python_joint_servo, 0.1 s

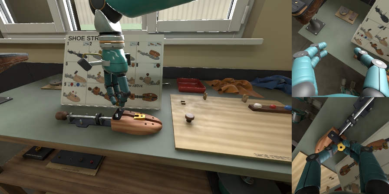R joints 100 24 -83 71 -89 80 -144, 508 34 82, -2 0 -100, 85 53 -1, 12, tips 0 -15 145, 12 13 147, -12 14 146. L joints 60 87 -31 126 -117 84 -21, 507 349 259, 60 16 -78, 26 -97 0, 69, tips 0 44 145, 12 -43 147, -12 -43 147. Torso joints 458. Base. Head -7 28. Camera 197 -11 252, 88 -11 -46, -12 -99 0
right.servo_j([1.748, 0.419, -1.444, 1.244, -1.547, 1.398, -2.521])
right.gripper.move(0.012)
right.move_thumb(0.000, -0.015, 0.145)
right.move_index(0.012, 0.013, 0.147)
right.move_middle(-0.012, 0.014, 0.146)
left.servo_j([1.047, 1.523, -0.537, 2.198, -2.043, 1.472, -0.363])
left.gripper.move(0.069)
left.move_thumb(0.000, 0.044, 0.145)
left.move_index(0.012, -0.043, 0.147)
left.move_middle(-0.012, -0.043, 0.147)
torso.move(0.458)
base.move(0.000, 0.000, 0.000)
head.move(-0.121, 0.480)

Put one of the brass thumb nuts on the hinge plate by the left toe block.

right.servo_j([1.742, 0.415, -1.448, 1.237, -1.551, 1.393, -2.525])
right.gripper.move(0.000)
right.move_thumb(0.000, -0.009, 0.143)
right.move_index(0.012, 0.006, 0.145)
right.move_middle(-0.012, 0.010, 0.145)
left.gripper.move(0.070)
head.move(-0.120, 0.480)
